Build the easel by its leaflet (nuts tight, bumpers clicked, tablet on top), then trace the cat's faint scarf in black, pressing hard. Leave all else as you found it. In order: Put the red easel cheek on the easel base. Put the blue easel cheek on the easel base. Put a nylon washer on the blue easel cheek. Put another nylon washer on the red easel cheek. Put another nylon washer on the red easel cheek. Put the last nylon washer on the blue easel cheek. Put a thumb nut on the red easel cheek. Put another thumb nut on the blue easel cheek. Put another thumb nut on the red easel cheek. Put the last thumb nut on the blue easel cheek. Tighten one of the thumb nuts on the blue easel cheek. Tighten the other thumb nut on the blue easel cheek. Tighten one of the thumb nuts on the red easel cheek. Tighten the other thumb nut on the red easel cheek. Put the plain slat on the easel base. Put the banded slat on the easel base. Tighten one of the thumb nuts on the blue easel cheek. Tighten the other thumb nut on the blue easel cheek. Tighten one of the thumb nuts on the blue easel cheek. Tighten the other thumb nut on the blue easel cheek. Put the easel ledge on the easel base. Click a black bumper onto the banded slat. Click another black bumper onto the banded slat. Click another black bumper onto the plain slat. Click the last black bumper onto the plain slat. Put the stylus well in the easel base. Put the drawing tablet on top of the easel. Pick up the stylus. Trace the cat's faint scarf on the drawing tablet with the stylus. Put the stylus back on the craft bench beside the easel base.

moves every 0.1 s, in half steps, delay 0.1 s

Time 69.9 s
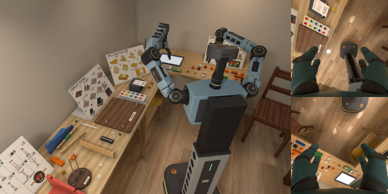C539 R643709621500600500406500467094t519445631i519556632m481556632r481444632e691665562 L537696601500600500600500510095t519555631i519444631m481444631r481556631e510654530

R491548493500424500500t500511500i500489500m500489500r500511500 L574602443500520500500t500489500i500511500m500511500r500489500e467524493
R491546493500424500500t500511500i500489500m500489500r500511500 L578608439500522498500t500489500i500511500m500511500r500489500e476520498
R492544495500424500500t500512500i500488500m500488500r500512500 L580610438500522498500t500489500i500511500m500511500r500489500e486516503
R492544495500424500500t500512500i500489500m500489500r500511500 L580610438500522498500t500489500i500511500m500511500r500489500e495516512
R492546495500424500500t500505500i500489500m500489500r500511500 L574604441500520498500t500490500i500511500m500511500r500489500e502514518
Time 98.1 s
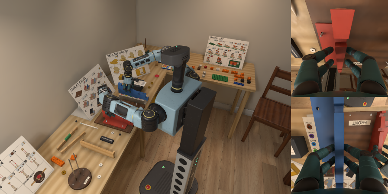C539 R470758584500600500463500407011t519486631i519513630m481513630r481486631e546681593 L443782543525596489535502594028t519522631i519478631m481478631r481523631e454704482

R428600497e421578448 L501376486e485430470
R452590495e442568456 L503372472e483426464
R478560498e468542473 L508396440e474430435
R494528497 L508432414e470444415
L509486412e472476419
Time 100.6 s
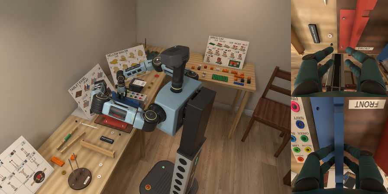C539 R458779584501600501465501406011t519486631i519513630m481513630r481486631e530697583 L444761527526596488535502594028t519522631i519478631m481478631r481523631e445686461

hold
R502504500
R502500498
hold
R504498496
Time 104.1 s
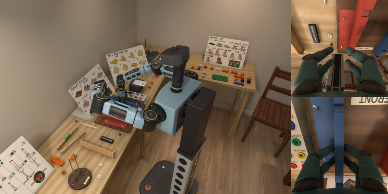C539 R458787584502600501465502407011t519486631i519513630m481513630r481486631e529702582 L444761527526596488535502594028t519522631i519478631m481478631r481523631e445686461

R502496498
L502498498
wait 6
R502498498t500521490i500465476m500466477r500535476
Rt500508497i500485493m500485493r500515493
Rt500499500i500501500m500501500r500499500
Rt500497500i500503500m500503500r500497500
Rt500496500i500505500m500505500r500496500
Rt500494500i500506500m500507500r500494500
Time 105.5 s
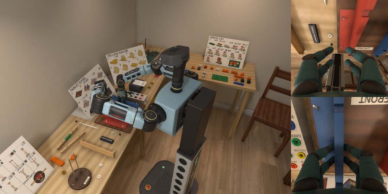C539 R458787584501600501465502407017t519483631i519516631m481516631r481483631e529703582 L444761527526596488535502594028t519522631i519478631m481478631r481523631e445686461

Rm500505500
Rt500497500r500497500
hold
hold
R502472496
R503446494
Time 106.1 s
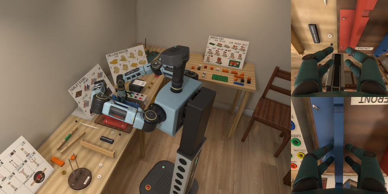C539 R458787584502600501465502406027t519478631i519522631m481521631r481478631e529702582 L444761527526596488535502594028t519522631i519478631m481478631r481523631e445686461

R501420494
R503416494
R502436496
hold
hold
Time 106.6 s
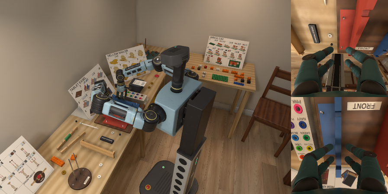C539 R458773583501600501465502407028t519478631i519522631m481522631r481478631e531695584 L444761527526596488535502594028t519522631i519478631m481478631r481523631e445686461

hold
hold
hold
Rt500498501i500502501m500502501r500498501
Rt500488503i500513503m500513503r500487503
Rt500473503i500529503m500529504r500471503
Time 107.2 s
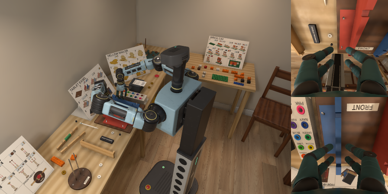C539 R458772583501600501465502406034t519474633i519525632m481525632r481475632e531695584 L444761527526596488535502594028t519522631i519478631m481478631r481523631e445686461

Rt500463499i500538500m500538500r500462500
Rt500470497i500533497m500533497r500467497
Rt500482496
hold
Ri500504499m500504499
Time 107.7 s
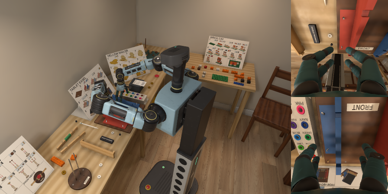C539 R458772583502600501465502406112t519436631i519564632m481564632r481436632e531695584 L444761527526596488535502594028t519522631i519478631m481478631r481523631e445686461

Rt500499500
Lt500502501i500498501m500498501r500502501
Lt500513503i500487503m500487503r500512503
Lt500528503i500471503m500472503r500528503
Lt500534501i500462500m500462500r500537500
Lt500530497i500467497m500467497r500533497
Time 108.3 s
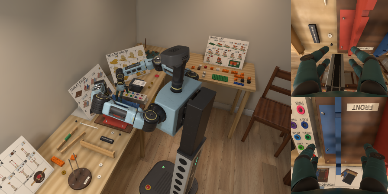C539 R458772583502600501465502406112t519434631i519566631m481566631r481434631e531695584 L444761527526596488535502594065t519542634i519461634m481461635r481539635e445686461

Lt500518496
Lm500491497
hold
Lt500501500
R502490498500486502500t500512500i500488500m500488500r500512500 L495504487502500502500t500487501i500512500m500511500r500489500
R502478498500462502500e500488500 L481514470503502506500m500512500r500488500
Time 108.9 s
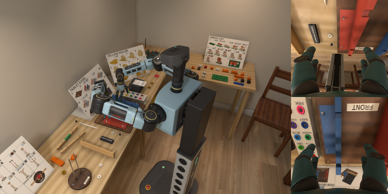C539 R458772583502600501465502406112t519434631i519566631m481566631r481434631e531695584 L444761527526596488535502594112t519566631i519434631m481434631r481566631e445686461

R504466498498438502500t500511500i500489500m500489500r500511500e502482502 L461526444507504513500t500488500i500511500m500512500
R504464498498426500500t500511500i500489500m500489500r500511500 L445538422510504519500t500490499i500510499m500511499r500491499
R502464498498424500500t500512496i500489499m500489499r500511499 L433544407512506525500t500490496i500511499m500511498r500490499
R502466498500424500500t500511492i500489495m500489495r500511495 L427548400513506527500t500489490i500511494m500511493r500489497
R502464500500424502500t500516483i500489488m500488488r500511488 L429548403513506527500t500483483i500513487m500514486r500489490
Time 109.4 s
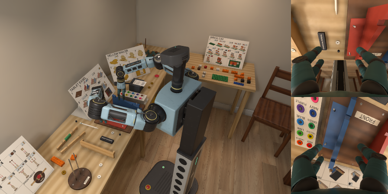C539 R458766583500600500510500400075t519456629i519547631m481547631r481453631e532691585 L433768513514599494537501593075t519544629i519453631m481454630r481548631e442687444

R502462500498422502500t500515484i500483482m500483482r500516482 L435546407512506523500t500485484i500517482m500516483r500484484
R504466500498436500500t500512488i500485485m500486485r500514485 L451534429508504517500t500489488i500514485m500513486r500485484
R504480500498460500500t500509493i500489489m500489489r500511489 L472520457503502510500t500491493i500510489m500510490r500488487
R504492500500484500500t500506496i500491493m500491493r500509493 Lt500498497i500508493m500509494r500492491
Rt500502498i500493496m500493496r500507496 Lt500497499i500503497m500503497r500492495
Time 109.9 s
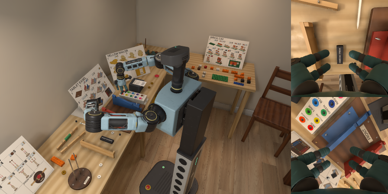C539 R458760582500600500552500415035t519476610i519527612m481527612r481473612e534691587 L421776498500600501540499592035t519524610i519473611m481473611r481528613e443690431

Rt500502500i500498498m500498498r500502498 Lt500498500i500503499m500502499r500498498
Rt500501500i500498499m500498499r500502499 Li500503500m500502499r500497499
Rt500502499i500497498m500497498r500503498 Lt500498499i500503498m500504498r500497498 B500500501
Rt500501500i500499500m500499500r500502500 Li500501499m500501499r500499499 B500499508
R502498500r500501500 Lt500499500i500501500m500501500r500499500 B499496520
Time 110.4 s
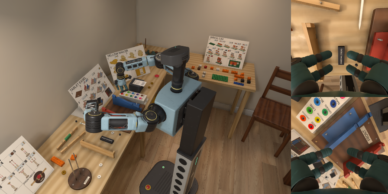C539 R458760582500600500553500415027t519479609i519521609m481521609r481478609e533690586 L421776498500600500540500592027t519522609i519478609m481478609r481522609e443689430

B499493535
B498490549
B498488560
B498487569
B498486575
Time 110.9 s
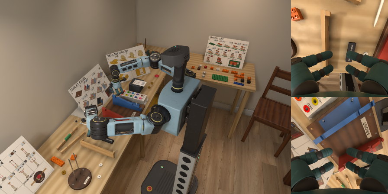C539 R446760569500600500565500424027t519479609i519522609m481522609r481479609e518690584 L423776479500600500525500597026t519521609i519479609m481479609r481522609e457689414

B498485578
B498485577
B498486573
B498488566
B499489556
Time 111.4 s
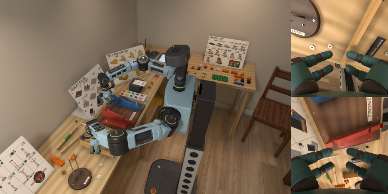C539 R431760541500600500583500444027t519479609i519522609m481522609r481479609e497691575 L433776449500600500498500600026t519521609i519479609m481479609r481522609e482689395

B499492544
B499494530
B499498515
hold
hold
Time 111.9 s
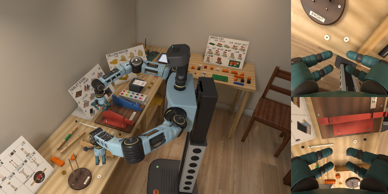C539 R427760528500600500589500454027t519479609i519522609m481522609r481479609e490691570 L439776436500600500487500599026t519521609i519479609m481479609r481522609e492689390

hold
R516520483
R532542463
R550568441
R560584425
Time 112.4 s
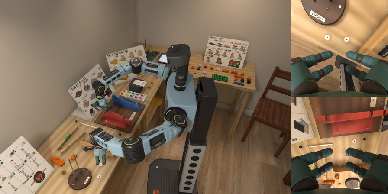C539 R429764524500600500589500454027t519479609i519522609m481522609r481479609e489693569 L439776437500600500487500599026t519521609i519479609m481479609r481522609e492689390

R564594422500502500500e491534467
R560596425
R548590444
R534580463
R518552482
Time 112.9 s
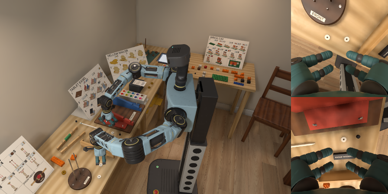C539 R440782510500600501589500453027t519479609i519522609m481522609r481479609e488699563 L439776436500600500487500599026t519521609i519479609m481479609r481522609e492690390

R509526493
hold
R502500502
hold
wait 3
R502498504
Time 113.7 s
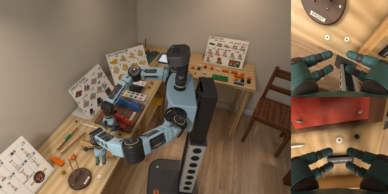C539 R442789507500600500589500453027t519479609i519522609m481522609r481479609e488703561 L439776436500600500487500599026t519521609i519479609m481479609r481522609e492690390

hold
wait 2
R502526502
R502552502
R502574502e504544478
R502576502e503544472
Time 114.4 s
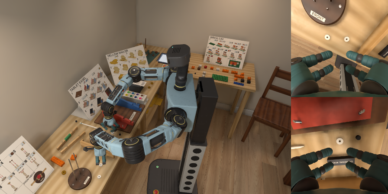C539 R442794508500600500588500453027t519479609i519522609m481522609r481479609e488707560 L439776436500600500487500599026t519521609i519479609m481479609r481522609e492690390

R502566502
R504550502
R502528500
R502512502
hold
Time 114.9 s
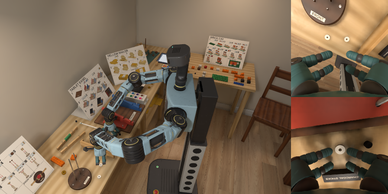C539 R442805508500600500588500453027t519479609i519522609m481522609r481479609e488713556 L439776436500600500487500599026t519521609i519479609m481479609r481522609e492690390

hold
hold
Rt500505500i500495500m500495500r500505500
hold
Rt500505500i500495500m500495500r500505500
Rt500505500i500495500m500495500r500505500
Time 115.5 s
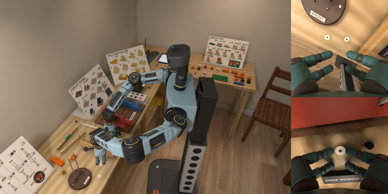C539 R442806508500600500589500453020t519482609i519519609m481519609r481482609e488713556 L439776436500600500487500599026t519521609i519479609m481479609r481522609e492690390

Rt500501500i500499500m500495500r500505500
Rm500495500r500505500
Rt500499499m500495500r500505500
Ri500500499m500495500r500505500
Rm500495500r500505500
